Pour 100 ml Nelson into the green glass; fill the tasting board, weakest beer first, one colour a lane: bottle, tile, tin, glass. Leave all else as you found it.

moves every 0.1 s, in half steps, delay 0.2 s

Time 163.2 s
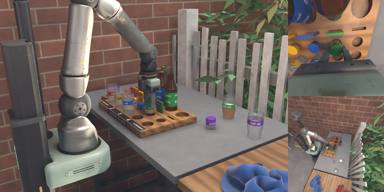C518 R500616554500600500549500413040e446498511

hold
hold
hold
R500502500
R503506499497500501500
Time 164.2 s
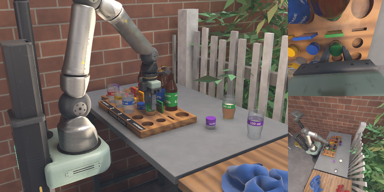C518 R501618553499600499549500413040e448499512

R500510500
R500510500
R500510500
R500508500
R500508500
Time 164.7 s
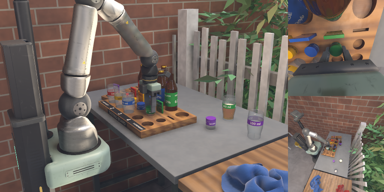C518 R501621554499600499549500413040e450499513

R500508500
R500506500
hold
hold
R500500500
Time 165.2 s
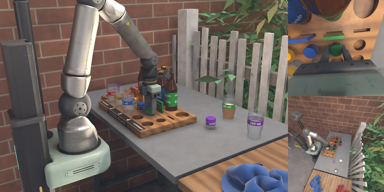C518 R501622554499600499549500413040e452499514

hold
hold
hold
R500500500500500500511
R500502500
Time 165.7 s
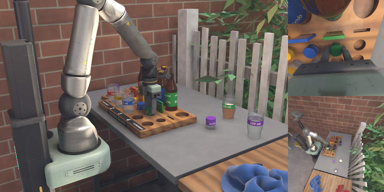C518 R501622554499600499549500413040e451499514

hold
hold
hold
hold
R500494500
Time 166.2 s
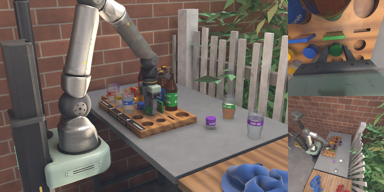C518 R501623554499600499549500413051e452499514

R500478500
R503464497
R512456492
R529452486500502500500
R553446476501508498500
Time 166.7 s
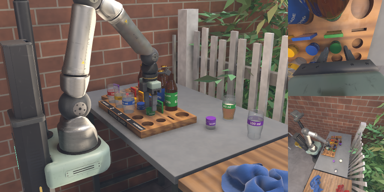C518 R501618553499600499549500413051e449499512

R573444469501516496500
R583446470502520494500
R589454477502524494507
R595462484502526494500
R599472490503526493507
